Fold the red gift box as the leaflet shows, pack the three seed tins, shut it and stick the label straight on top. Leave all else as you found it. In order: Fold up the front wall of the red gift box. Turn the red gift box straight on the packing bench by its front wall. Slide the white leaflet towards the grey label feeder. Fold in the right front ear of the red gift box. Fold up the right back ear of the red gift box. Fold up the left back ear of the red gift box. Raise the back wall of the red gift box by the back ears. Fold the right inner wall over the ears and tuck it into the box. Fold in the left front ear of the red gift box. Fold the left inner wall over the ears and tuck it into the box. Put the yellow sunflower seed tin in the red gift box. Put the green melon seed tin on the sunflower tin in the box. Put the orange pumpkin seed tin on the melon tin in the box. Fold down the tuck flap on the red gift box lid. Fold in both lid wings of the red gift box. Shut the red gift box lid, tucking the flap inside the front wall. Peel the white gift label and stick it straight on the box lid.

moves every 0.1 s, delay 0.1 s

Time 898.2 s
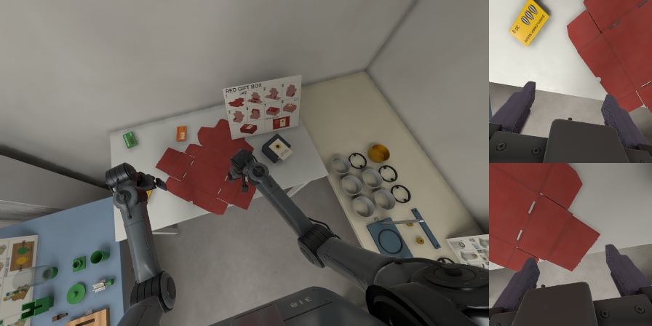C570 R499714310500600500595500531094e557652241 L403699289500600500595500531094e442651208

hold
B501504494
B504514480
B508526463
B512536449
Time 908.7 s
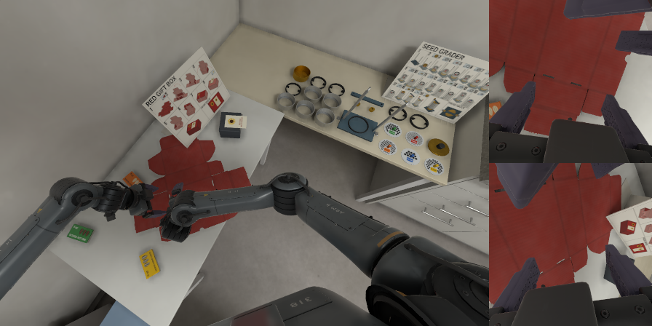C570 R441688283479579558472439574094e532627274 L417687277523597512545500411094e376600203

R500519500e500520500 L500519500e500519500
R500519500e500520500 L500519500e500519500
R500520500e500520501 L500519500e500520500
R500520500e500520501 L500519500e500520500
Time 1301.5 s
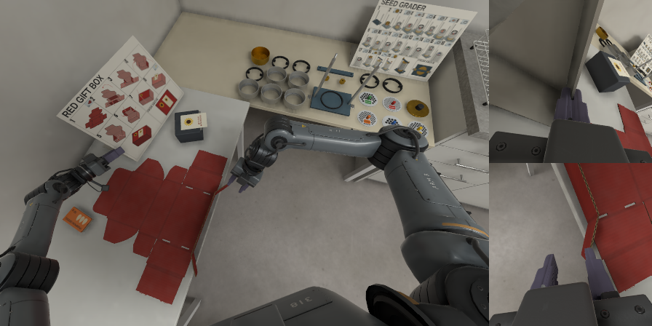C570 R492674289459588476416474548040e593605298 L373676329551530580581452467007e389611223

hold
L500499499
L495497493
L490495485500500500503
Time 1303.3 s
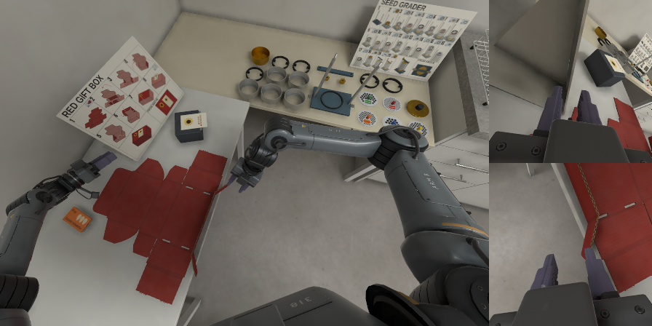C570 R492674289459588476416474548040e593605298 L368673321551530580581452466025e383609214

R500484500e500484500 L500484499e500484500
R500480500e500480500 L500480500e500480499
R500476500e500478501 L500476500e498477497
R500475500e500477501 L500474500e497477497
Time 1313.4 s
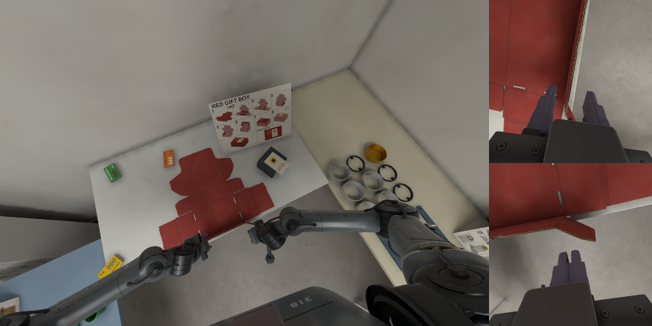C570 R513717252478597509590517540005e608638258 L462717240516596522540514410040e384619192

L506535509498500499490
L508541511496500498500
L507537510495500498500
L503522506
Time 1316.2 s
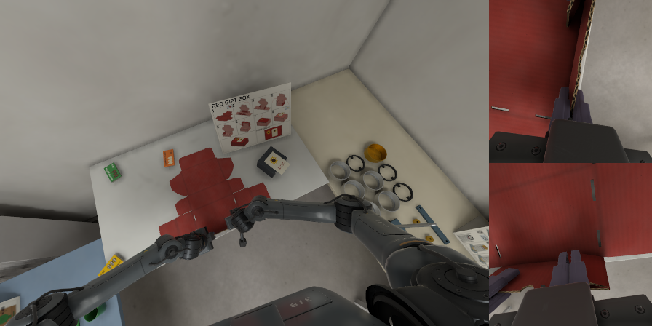C570 R489727265477597509590517540005e582645262 L464735245519597516541507409007e393628200

R522472534500500501517e519490512 L501501501
R512480538500500502500 L500500501501500499500
R499488546501500503536 L500498501
R489493549501501504500 L500496501501500498500
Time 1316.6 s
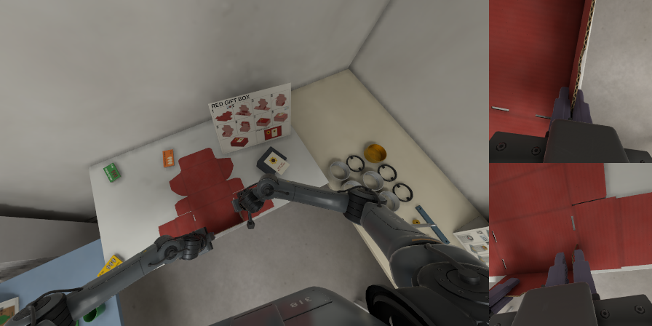C570 R495717282475596509590520540020e589640267 L464735245519597516541507409007e393628199

R485495550501501505530 L500495500501500497500
R486496549501501505500e487490517 L499495499501500497500
R492499546501500506505e491490516 L499494500501500497500
R507510536499500507500 L498490500502500495500
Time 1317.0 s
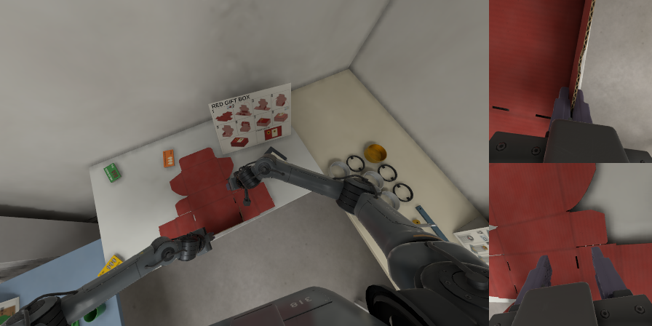C570 R488715304468594511588526539060e584637274 L464733245523596517541507409007e391627198

R522523525497500508500 L498487499503500494500
R520535512496500510500 L499491498502500496500
R508542504497501510500
R491535495498501507500
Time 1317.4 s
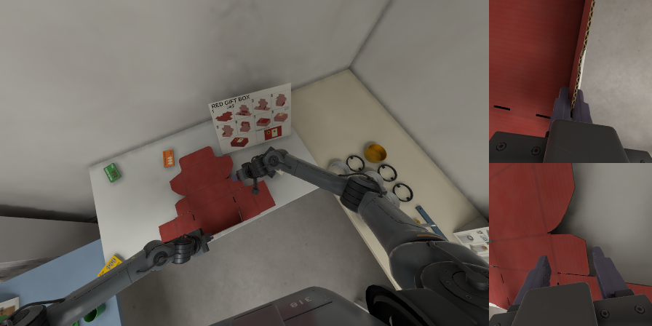C570 R494724313458590507585537538060e587636275 L463729245528594520541507409007e388624195

R479522490499500504500
R480509490500500501500 L500505500499500501500
R488502494501500498500 L502511501498500504500
R488499493502500495500 L506512503498500505500
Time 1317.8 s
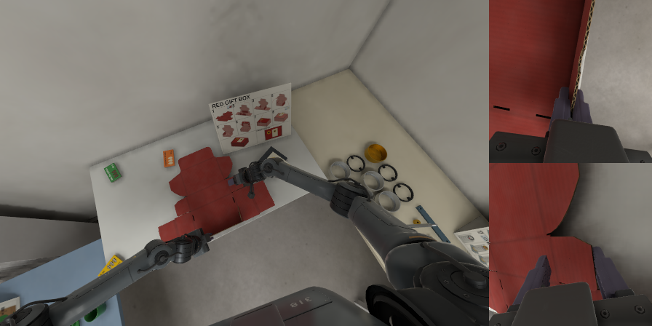C570 R488734310452588506583543537060e580639272 L463730245526595519542506409007e389624195

R481498491502500493500 L505511503499501504500
R470494486503500491500e474499503 L503509502500501503500
R465490484505500488500 L501507500500502501500
R468494485505500488500 L502503501500502499500
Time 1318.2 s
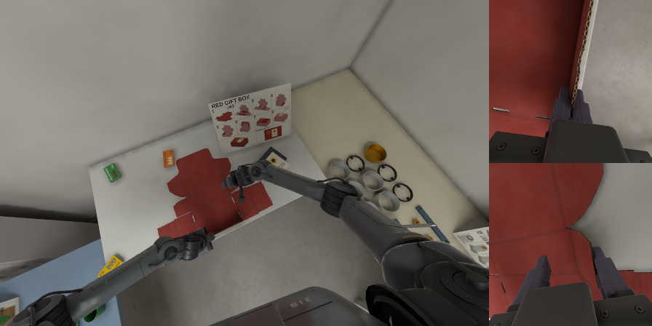C570 R479732307463592510587530539060e572640272 L464735245519597517543507410007e393628198

R472504486504500490500
R478511489503500494500
R482512492
R487514494
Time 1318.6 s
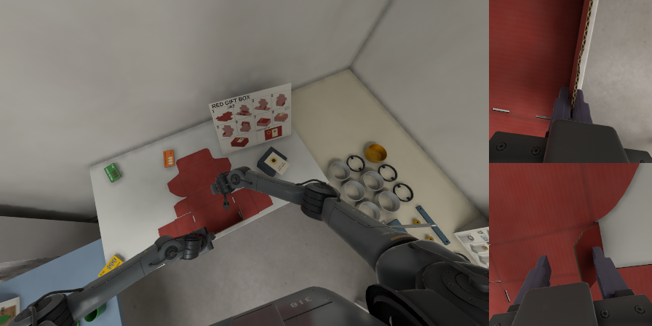C570 R468734301475596516590517540060e557639271 L464735246519597516543507410007e393629199

R490515496
R494513497
R499507499
R507492502
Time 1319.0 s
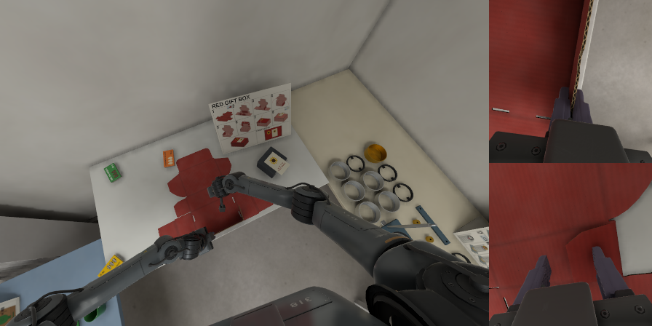C570 R464740300475596516590517540060e549639268 L464735246519597516543507410007e393629199

R516479506499500500500
R526479512493499501500e528497514
R532487515487497503495e521493516
R528499515487497502500 L501503501498501499500
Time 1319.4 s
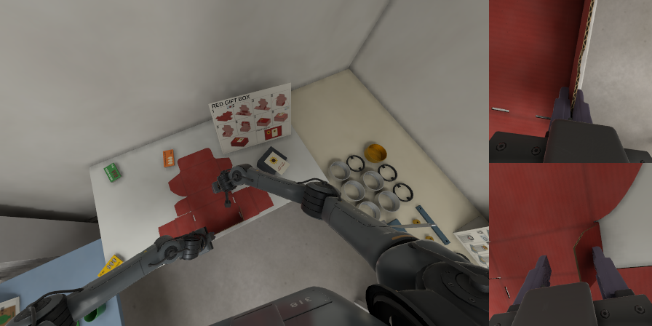C570 R472733303474596509589521540060e557639272 L464735246520597516542507409007e393628199

R521510512488497501490 L500502502496501498500
R515515510489497501500 L499502501494501498500
R515513511491498501500 L499502501495501498500
R509507506494499500500 L499502501497500499500
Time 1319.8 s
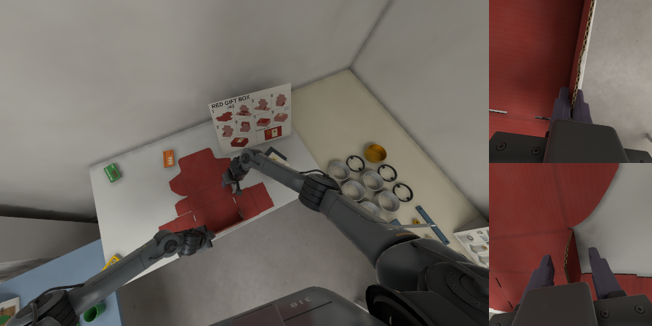C570 R481737309472595491587530539050e556635276 L464735246523597510541500409007e394629201

hold
hold
R501500500500500500460 L500502499500500501523
R501500500500500500460
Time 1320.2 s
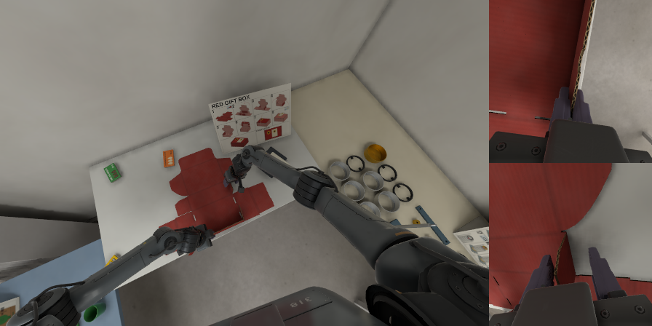C570 R482738310472595487587531539050e551633278 L464735247523597509541498409007e394629202

R500500500500500500460
R500501500500500500460
R500500500500500500472
hold
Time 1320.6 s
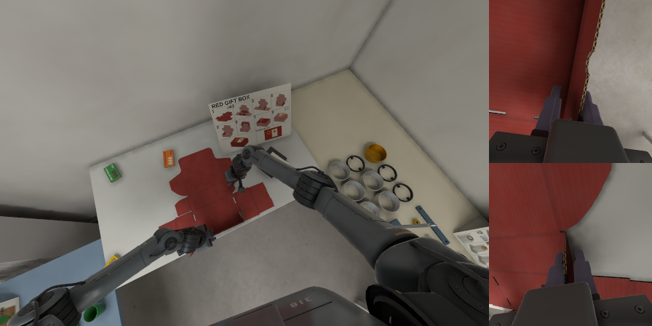C570 R482738310472595487587531539010e551633278 L464735246523597509541499409030e394629202

R500500500
hold
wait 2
L495480499500500500503
R501500500501500500500 L490461498500499500506
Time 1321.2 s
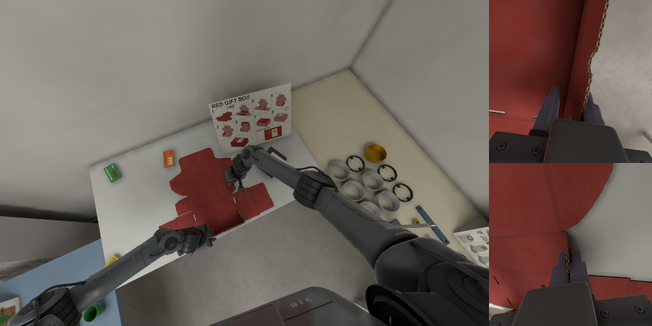C570 R482738309472595487587531539006e551633278 L464735246523597509541499409030e394629202

R500500500502500500500 L486462500499496499500e480479494
R500500499504500501500 L487474502499492497506e484482495
R500499499506500503500 L487486505498488496500e489488492
R501499498507500504500 L486495507498485495500
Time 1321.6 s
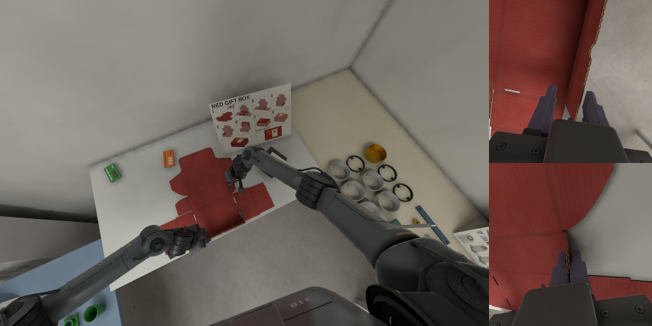C570 R483738309471595490587530540006e554634277 L459721246524597510547497412039e386621199

R501499498508500503500 L486500509498484495500
R501499497508500503500 L485500509498483495505
R501499497508500504500 L485500509498483495500
R501499497508500504500 L485500509498483495500
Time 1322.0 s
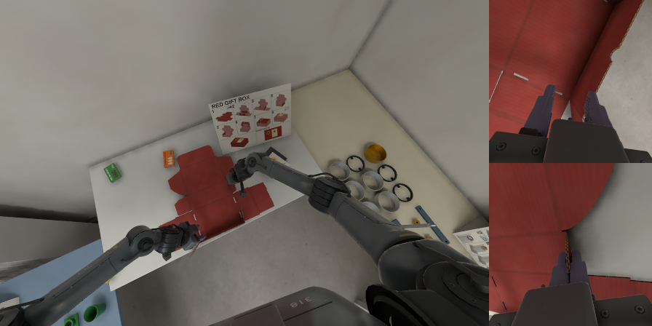C570 R483736309467594499585530543006e565638274 L453720250528595513566490426044e384618194

R501499497508500503500 L485499509498483495500
R501499497509500503500 L485499509498483495505
R501499497509500504500 L484500509498484496500
R501499497508500504500 L485500509498484496500
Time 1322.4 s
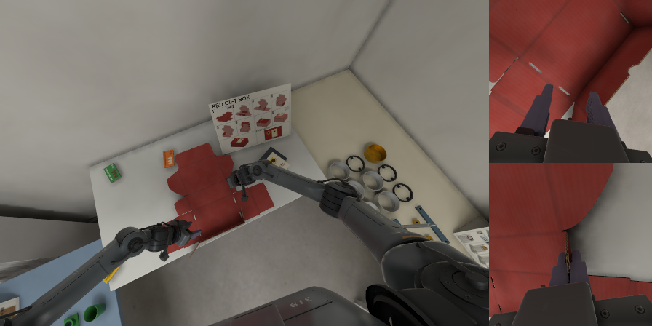C570 R483735308462592509584530546006e573640271 L446719254532593518582483446049e382616191

R501499497508500503500 L485500509498483495500
R501499497508500503500 L484501509498483495504
R501499497507500503500 L484502510499483495500
R501499498505500502500 L485503511499483495500
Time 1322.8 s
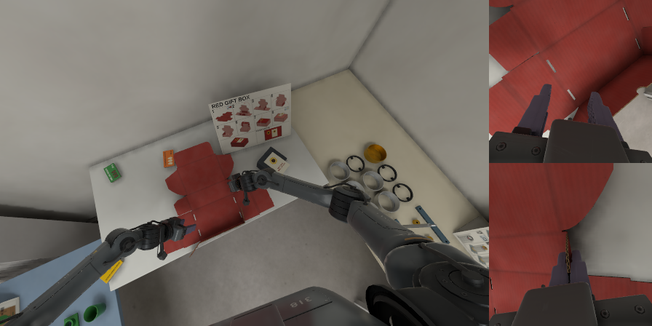C570 R484734307458589519582529549006e580642269 L439719258533591523592475469053e381615188

R500500499504500502500 L484505511498484495500
L484506512498484494503
R500500500502500501500 L484507512498483494500
L484507511498483494500e501502501
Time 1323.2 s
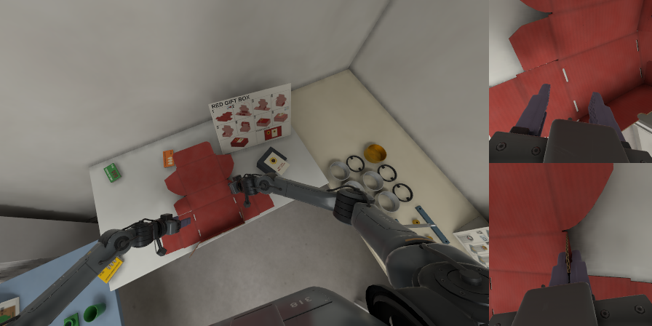C570 R484733306456587523582528550006e582642267 L432721263534589530594467493056e382616186

L484507512499484494500
L483507513499484495504
L483508512498483495500
L483509512498484494500
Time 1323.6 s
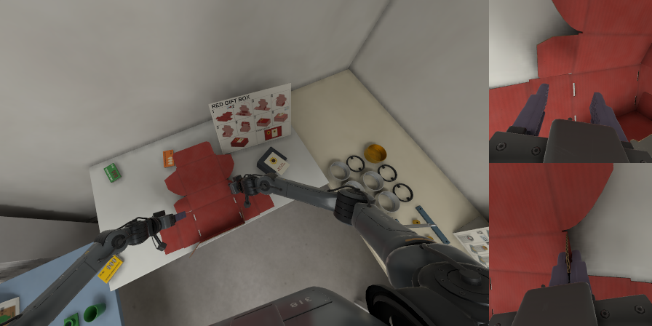C570 R484733306456587523582528551006e582642267 L425725268533587536589458518060e383617186

L485517514499488494500
L489524516500492495500
L495527516501495495500
L501525515502498495500
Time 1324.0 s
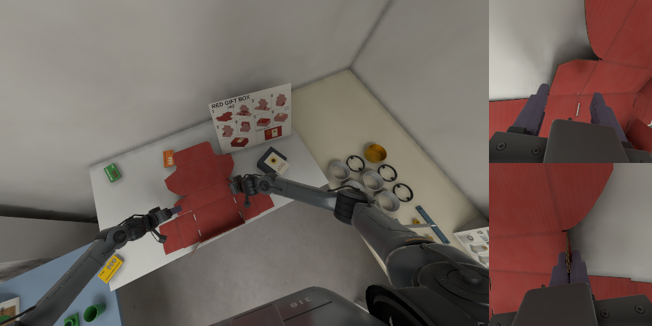C570 R484733306456587523582528551006e582642267 L418732274534585541580451535060e387623189

L507514510
L512501505
L514491501499500504500
L517485498497500507500
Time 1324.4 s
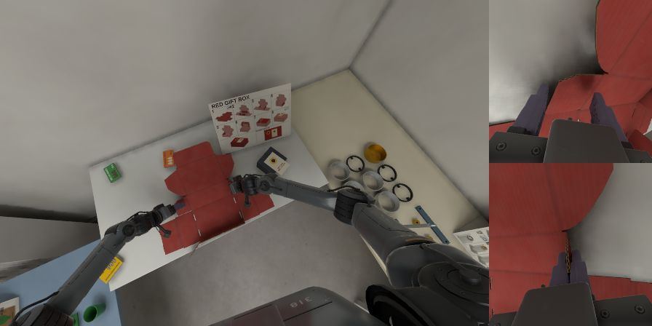C570 R484733306456587523582528550006e582642267 L421738279537582543577447535060e392628194

L524482500496500509500
L531483503495501511500e499498507
L538485506495501512500e505503515
L539488509495500511500
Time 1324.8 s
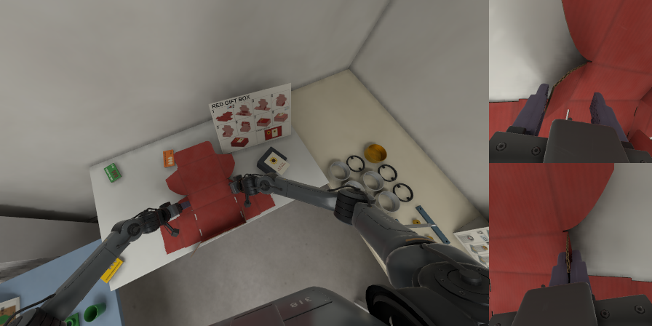C570 R485733307457587524582527550007e583642267 L429731278524590537584462538060e390626194

L533494509495500510500
L526500510497500509500
L521506511498500505500
L517510512
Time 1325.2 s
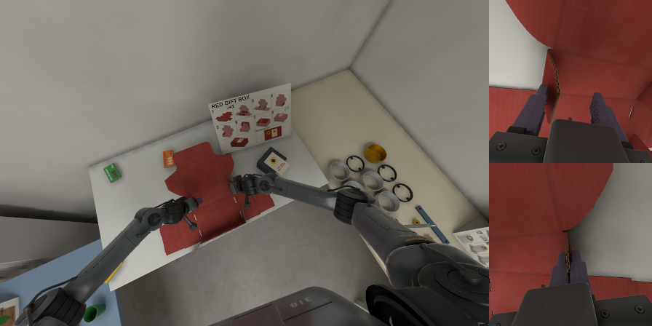C570 R484733306456587523582528551006e582642267 L443729283510595531589478540060e396631202

L512513511
L507513510
L504512507
L501507504
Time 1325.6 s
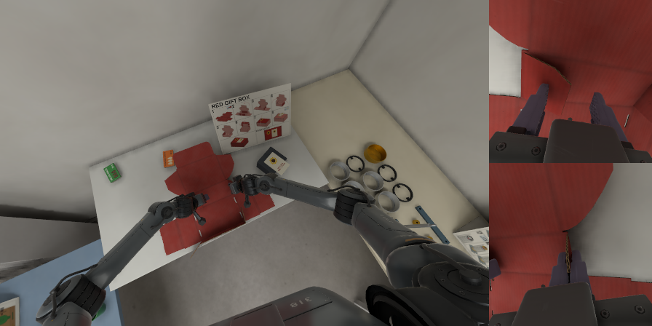C570 R484733306456587523582528551006e582642267 L448734288509595530589479540060e403635208

L497492494
L492478485e480489487
L478478479501500498500
R499500500502500501500 L468486480501501497500
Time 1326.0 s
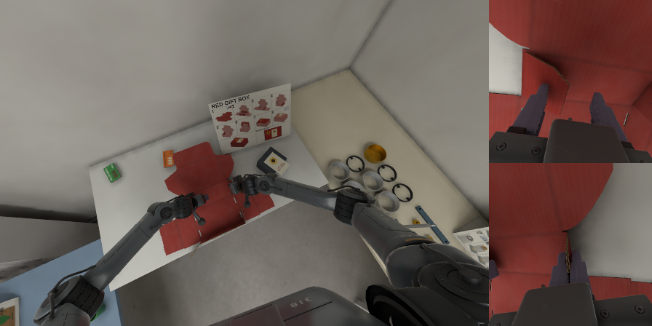C570 R484733306456587523581528551006e582642267 L447731286509595530589479540060e400633206

R500500499506500502500e506499499 L474495485495505496500
R501499497510501504500 L486499492489509496500
R504499497511501505500 L492500497486510497500
R503499496512500505500 L492502495485510497497
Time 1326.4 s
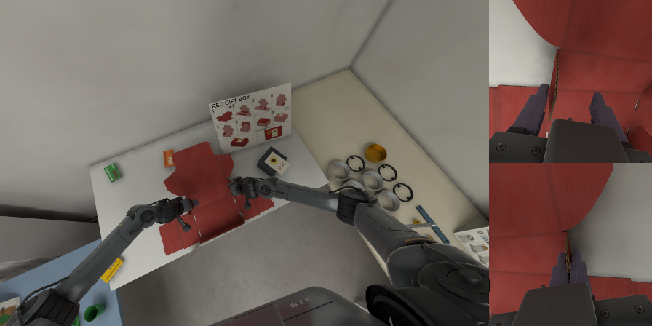C570 R484733305453583529581527552006e585642267 L437727279516596523591477535060e393627203

R503499496512500505500 L491501495486510497500
R503499495511500504500 L490501495486510497496
R503499495511500504500 L491501495485510497500
R503499495511500504500 L493502496486510497490
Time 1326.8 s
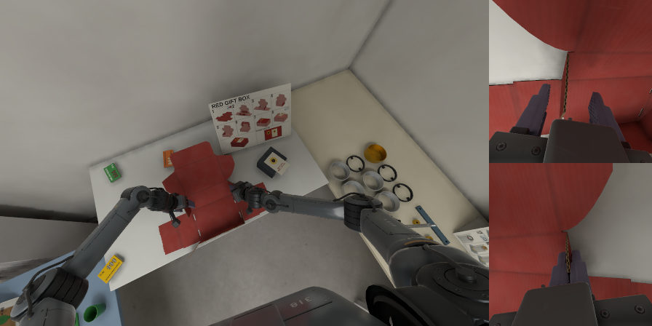C570 R485731304447574542579524556006e589643263 L433728277522598500594479526056e396626215

R503500497508500503500 L497509495491507498500
R502500499 L501516495495503499500
R501501500502500500500 L502513496
L501505500500501500500
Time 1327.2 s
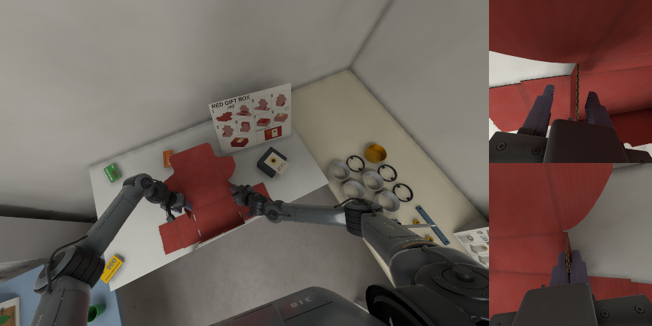C570 R486731302444567549578522559006e590644260 L432732275525595483596478519046e404626226

hold
L500500500500500500460
L500500500500500500460
L500500500500500500460
hold
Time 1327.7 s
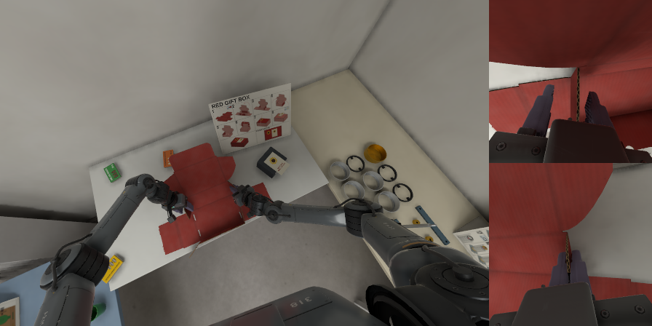C570 R486731302444567549578522559006e590644260 L432733274525595483596478518046e405627226

L500500500500500500460
L500500500500500500472
hold
hold
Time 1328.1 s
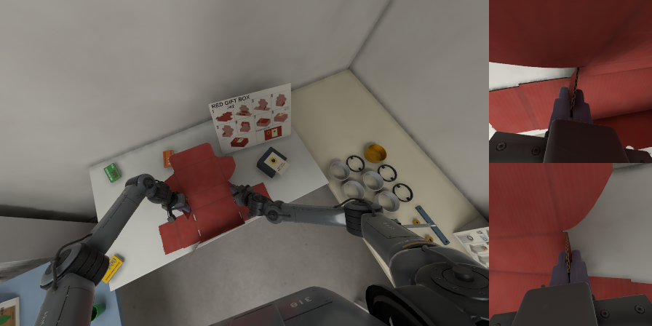C570 R486731302444567549578522559006e590644260 L432733274525595483596478518007e405627226

hold
hold
hold
hold
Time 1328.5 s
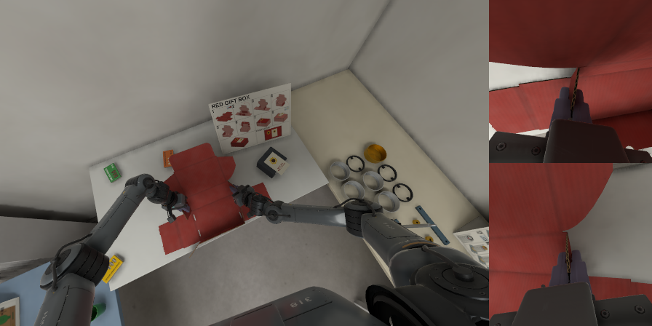C570 R486731302444567549578522559006e590644260 L432733274525595483596478519006e405627226

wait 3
L501499501
hold
hold
L501500500500500500500
R500501500
R500500500500500500500
hold
hold
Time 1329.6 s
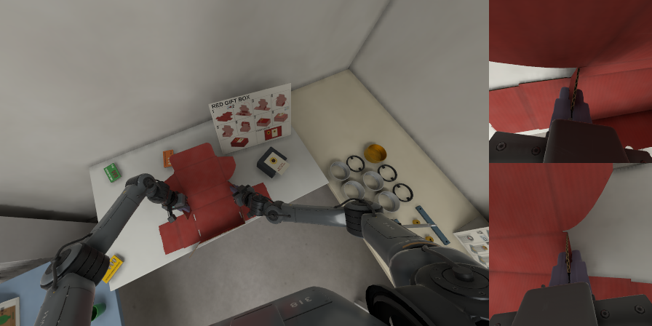C570 R486731302444567549578522558006e590644259 L432733275525595482596478519006e405627226

hold
R500500500500500500524
hold
hold
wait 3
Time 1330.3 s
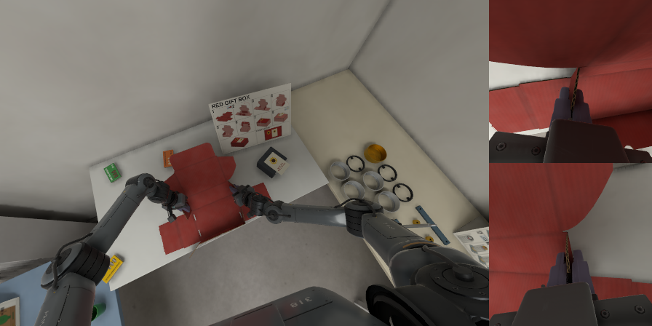C570 R486731302444567549578522558011e590644259 L432733275525595482596478519006e405627227

hold
R495497496497498498500
R490494491493497494500
R488491490490497492500
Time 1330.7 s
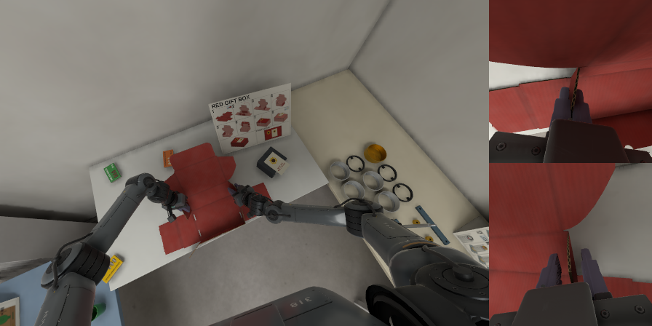C570 R485730301445568547578522559030e590644260 L432733274525595482596478519006e405627227

R489489489489497492500
R500481490488497492500 L500501499506500503500
R515471491488497492500 L502502496513500506500
R531472490489501495500e528489503 L503502493516500507500
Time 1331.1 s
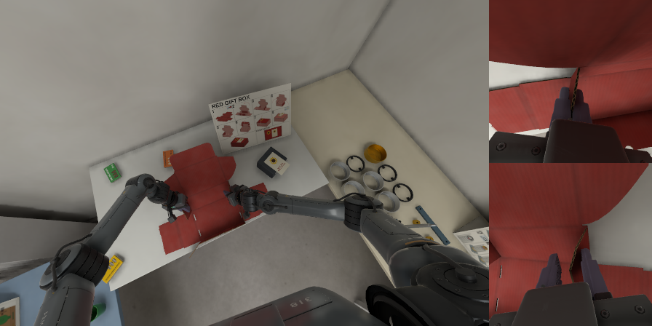C570 R482725296452581533578522559030e590643263 L432733274524596485596479518006e403627224

R540479487490505498500e535488497 L504502493517500506500
R545484486490507500500 L503503494516500506500
R546487486491508502500 L503504493515500506500
R545490488492508502500 L503504494515500506500
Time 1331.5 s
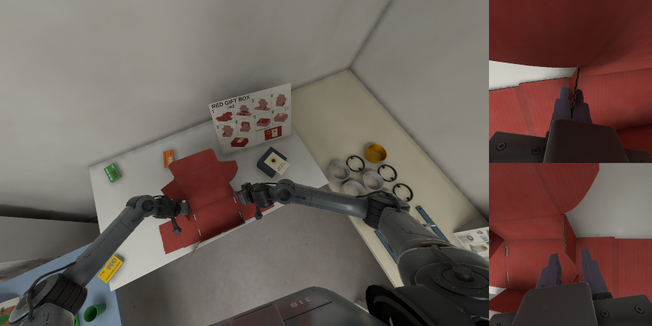C570 R498714292457587523582527551030e604638263 L433733272514599508598485514006e395627208

R544491492493507502500 L504505493516501506500
R540494499494505502500 L504506493516501506500
R537498505495503502500 L503506493515500506500
R533501511496501502500e521479503 L503507493515500507500
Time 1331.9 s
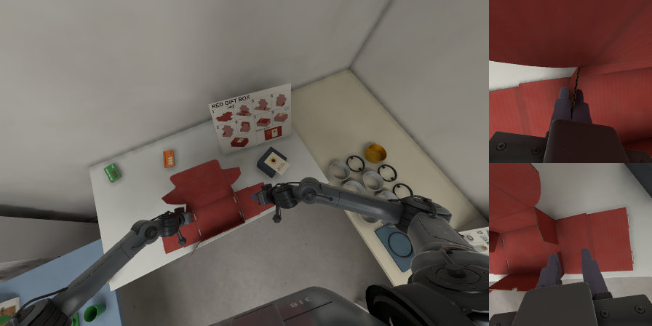C570 R514710289457588519585533540030e620629258 L434734270505596528599491511006e391627195

R531503514497499501500 L503507494515500507500
R521502511 L502506495510500504500
R508501504
L500503498
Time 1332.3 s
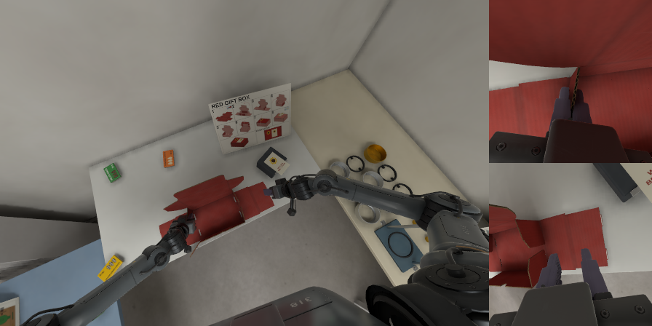C570 R529711294455588514585537537030e627622259 L435735268495586551599499511006e392629189

R500500500
hold
hold
R516507510499500503500 L498500498502501495500
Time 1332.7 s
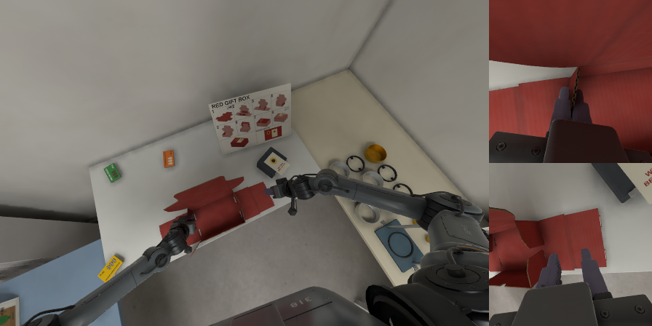C570 R529711294455588514585537537030e627622259 L435735268495586551599499511006e392629189

R531516519498500505500 L496498497504501489500
R532527518497500507500 L497497499504500489500e491490495
R523536512496499508500 L498497500503500492500
R510542505497500506500
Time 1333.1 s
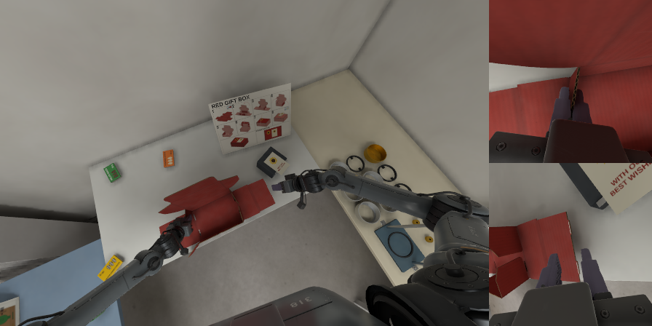C570 R540720301448585511581546536030e630620259 L434735267506584554598486510006e389626187

R498542499499500503500 L499500500502500498500
R485532493500500501500
R476518490500500501512 L499501500500500501500
R473506488500500501500 L501502501498500505500
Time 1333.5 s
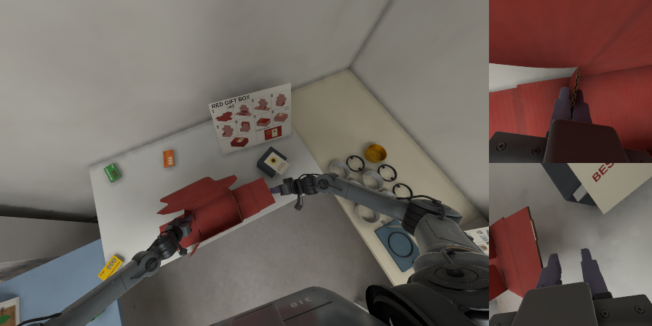C570 R537735300444582509579550535030e622628257 L434734266508583555598483510006e388625186

R471497488499500502530 L505503502497500508500
R467488487498500504500 L510503503497501507500
R468482487498501505534e497503500 L508502503498501506500
R468480486499501506500 L506503501499501503500
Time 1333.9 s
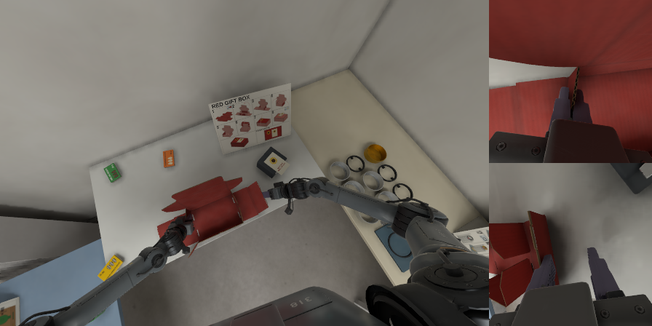C570 R526733294441580507577554534054e618633256 L434735267497586550599497512007e391627188

R465480485499501506500 L506503500499502501500
R466483486500502505500
R467487487501501504500 L503503498499501500500
R469492486
